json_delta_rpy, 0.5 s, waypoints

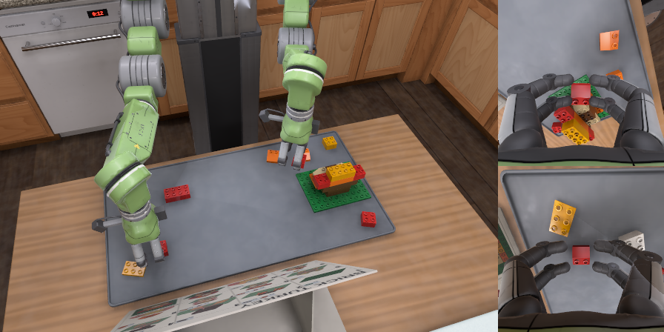R 593 -268 36, 0 0 -100, -100 -8 0, 34, tips 18 -25 131, 18 25 131, -18 25 131, -18 -25 131. L 443 104 87, 0 0 -100, -87 49 0, 20, tips 18 18 130, 18 -17 130, -18 -21 131, -18 21 131. Base. Camera 1042 -136 806, -63 13 -76, 20 98 0

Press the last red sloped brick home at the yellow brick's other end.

{"right": {"position": {"x": 0.2, "y": 0.0, "z": -0.1}, "rotation": {"roll": -0.1, "pitch": 0.0, "yaw": 0.0}, "thumb": {"thumb_x": 0.0, "thumb_y": 0.3, "thumb_z": -0.8}, "index": {"index_x": 0.0, "index_y": -0.2, "index_z": 0.1}, "middle": {"middle_x": 0.0, "middle_y": 0.3, "middle_z": 0.1}, "ring": {"ring_x": 0.0, "ring_y": -0.3, "ring_z": 0.1}}, "left": {"position": {"x": 22.2, "y": 61.5, "z": 40.1}, "rotation": {"roll": 0.2, "pitch": 0.2, "yaw": -52.4}, "grip": 0.17, "thumb": {"thumb_x": 0.0, "thumb_y": 0.4, "thumb_z": 0.3}, "index": {"index_x": 0.0, "index_y": -1.1, "index_z": 0.5}, "middle": {"middle_x": 0.0, "middle_y": 4.0, "middle_z": -0.3}, "ring": {"ring_x": 0.0, "ring_y": -4.2, "ring_z": -0.6}}, "base": {"forward": -0.1, "left": -0.1, "turn_left": 0.0}}
